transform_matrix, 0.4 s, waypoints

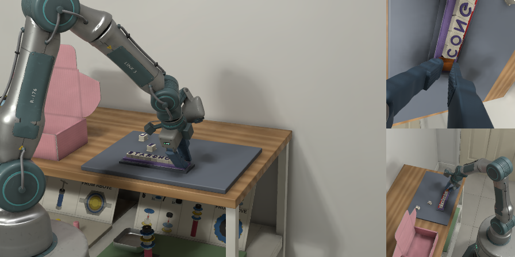R 415 -328 46, 43 -10 -90, 87 -20 44, 15. Base. Camera -1210 -671 739, 92 18 -34, 18 -98 -2
matrix: 0.225 0.874 0.430 0.415 0.974 -0.201 -0.101 -0.328 -0.002 0.442 -0.897 0.046; gripper: 0.015
base: 0.000 0.000 0.000

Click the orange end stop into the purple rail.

matrix: 0.224 0.877 0.425 0.414 0.975 -0.201 -0.098 -0.327 -0.001 0.437 -0.900 0.037; gripper: 0.013
